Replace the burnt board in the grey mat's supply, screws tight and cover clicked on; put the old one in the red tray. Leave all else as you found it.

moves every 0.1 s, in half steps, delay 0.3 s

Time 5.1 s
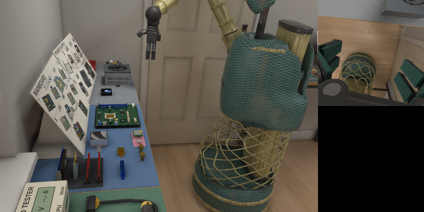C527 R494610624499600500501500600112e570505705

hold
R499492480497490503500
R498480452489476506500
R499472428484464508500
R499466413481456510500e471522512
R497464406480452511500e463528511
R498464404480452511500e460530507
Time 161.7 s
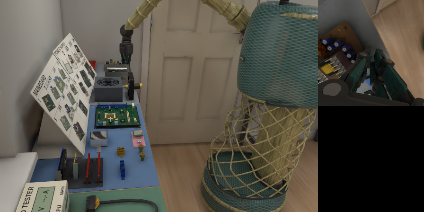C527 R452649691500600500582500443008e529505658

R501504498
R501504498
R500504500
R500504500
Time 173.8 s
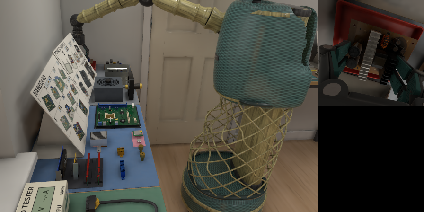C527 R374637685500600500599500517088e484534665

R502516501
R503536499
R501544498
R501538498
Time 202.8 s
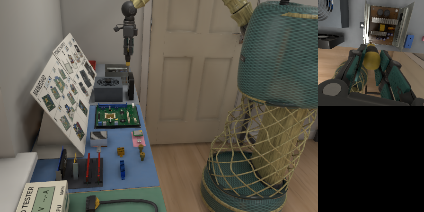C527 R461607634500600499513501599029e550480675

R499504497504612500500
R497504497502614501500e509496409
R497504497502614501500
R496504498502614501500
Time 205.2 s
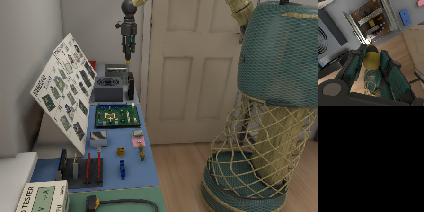C527 R461605633500600500549500587028e553474661

R499500502498388499500
R499498502498388499500e488538573
R498498499498388499500
R498498499497388501500
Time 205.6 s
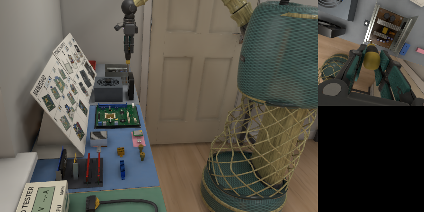C527 R461604634500600500467500594028e550480680

R498500499499388502500e487544557
R498498499500388500500
R497498497498388499500
R497498497498390499500e490544541
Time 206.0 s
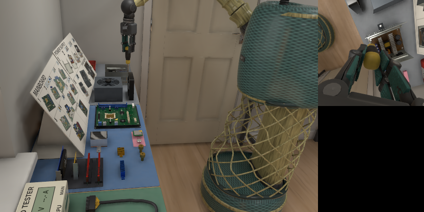C527 R461604634500600500407500537028e548489694

R499500497500390500500
R500498496498396499500e491540533
R502498496498434499500
R501500498500476500500
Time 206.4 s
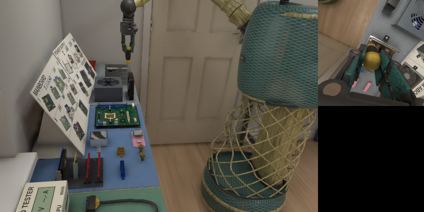C527 R460603634500600500411500454028e545498704

R501498498
hold
R503500499
R503510499
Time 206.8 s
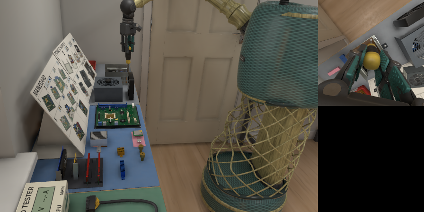C527 R460604634500600500436500423028e544504709

R505520498
R505520498
R503514499
R502510501
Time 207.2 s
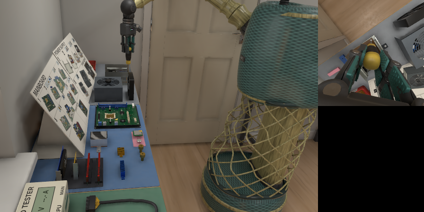C527 R460605633500600500436500423028e543504708

R500510500500504500500
R500512500500540500500
R500512500500584500500e502480479
R502512501500606500500e505472472
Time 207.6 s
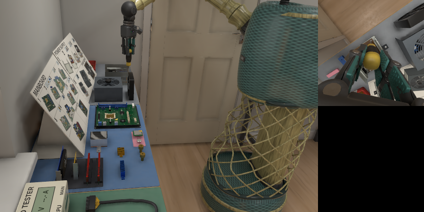C527 R461607633500600500436500423028e543504708

R500512500502612501500e505464461
R500512500502614501500
R500512500502614501500
R500512500503614499500
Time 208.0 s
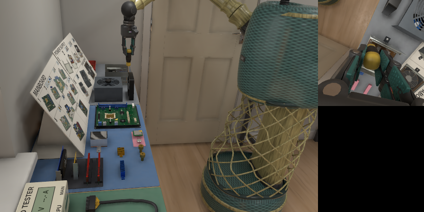C527 R461607633500600500403500475028e544500704

R502512501503614499500e506462438
R502510501503614499500e507464436
R502510501503614499500e507466429
R502510501503614497500e506466422
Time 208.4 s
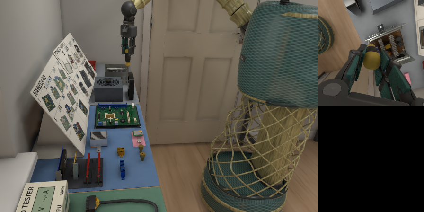C527 R461607633500600499418500557028e546490694

R503510499503614497500e506468416
R501510498503614499500e507472414
R501510498503614499500
R501510498501614498500
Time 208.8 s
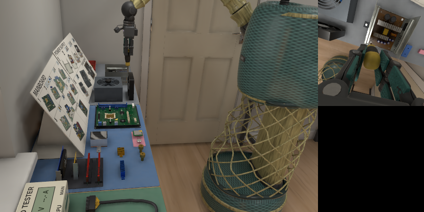C527 R461607633499600499489501599029e549482680

R499508497501614498500
R499508497503614499500e507492410
R499508497503614499500
R498508499502614501500
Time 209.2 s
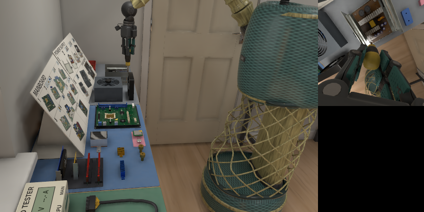C527 R461608633500600499568501574028e551476662

R497508501502614501500
R497508501502614501500e505510414
R497508501502610501500
R497508501502576501500
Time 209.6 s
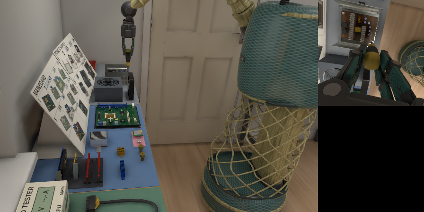C527 R461608632500600500600500497028e553475643

hold
R500506500501506503500
hold
hold
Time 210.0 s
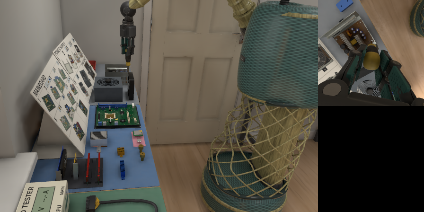C527 R460608633501600500578499437028e554477628

R498498499
R499488497502498501500
R501486498502462501500
R503492499500416500500
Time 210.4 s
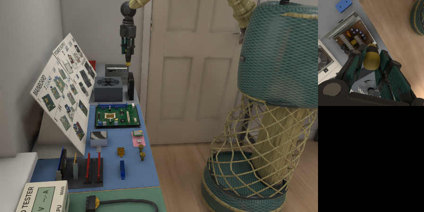C527 R460608633500600499577499436028e555477627

R503498499498394499500
R502498501498390499500e492490594
R503496499498388499500
R504496500498388499500
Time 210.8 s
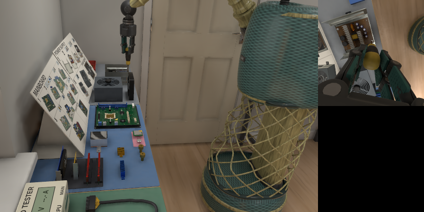C527 R460606632500600501596500473028e555475632

R504498500498388499500
R503500499498388499500e490514589
R502498501498388499500
R501498503498390499500
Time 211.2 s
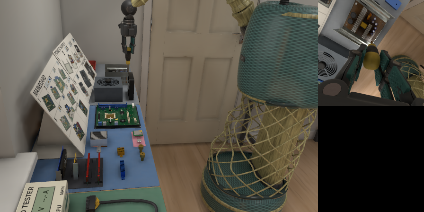C527 R461606632500600500584500555028e553474652

R502498501498390499500e487528583
R501500498500388500500
R500500500500388500500e489534575
R500498500498388499500
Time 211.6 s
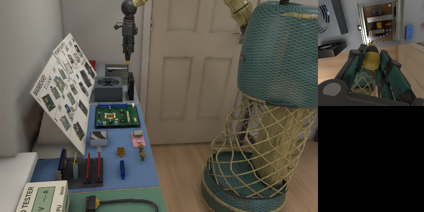C527 R461605633500600500513500599028e551477670

R500498500498388499500
R500498500498388499500e489542563
R501500498498388499500
R500498500497388501500
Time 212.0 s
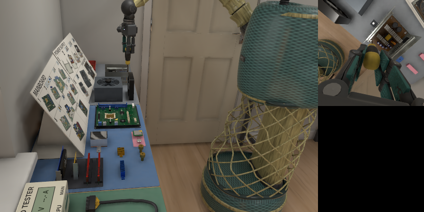C527 R461605633500600500434500575028e548485687

R500498500497390501500e490542550
R500498500500388500500
R500500500500390500500e490544539
R499498497498394499500
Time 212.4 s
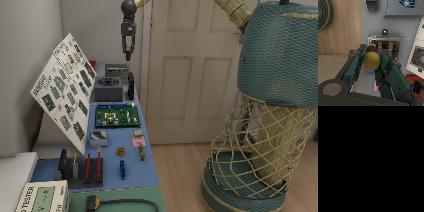C527 R461604633500600500400500499028e546494699

R500498500498426499500
R501498498500470500500
R502500496
hold
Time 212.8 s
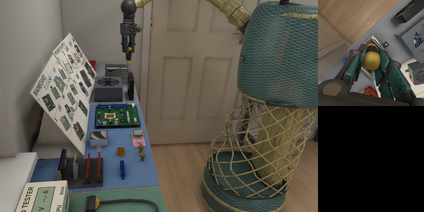C527 R461604633500600500431500428028e544503708

R500498500500500500500
R501506503
R502516505
R503518503
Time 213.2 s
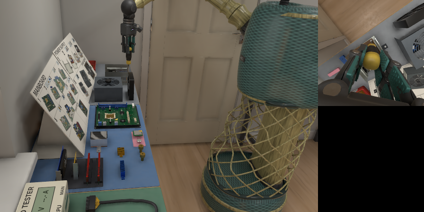C527 R461604633500600500436500423028e544504709

R502514501
R500510500
R500512500
R503514499500532500500e498498495
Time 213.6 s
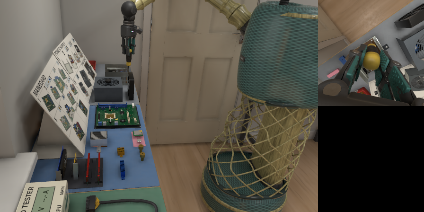C527 R461607634500600500436500423028e543505709

R503514499500576500500e502482484
R503514499500602500500e504470469
R503514497502608501500e506464464
R502514496502610501500e505462457
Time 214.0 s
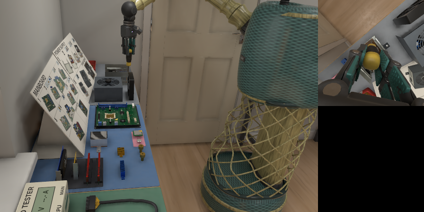C527 R461607634500600500423500436028e543504709

R501512498502612501500e505460450
R501512498503612499500
R501512498503614499500
R501512498503614499500e505460431
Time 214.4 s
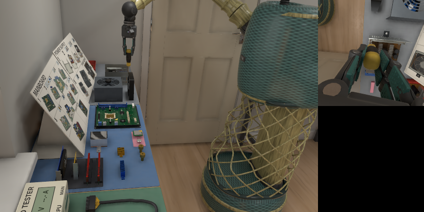C527 R462607633500600499401500511028e545496701

R499512497503614499500e504464428
R499512497503614499500e505468424
R501512498503614497500
R500512500503614499500
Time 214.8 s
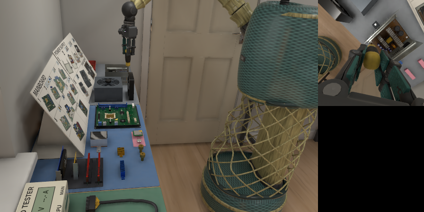C527 R461608632499600499443500582028e547487689

R498512499503614499500
R497510501503614499500e504482415
R497510501503614499500
R497510501501612498500
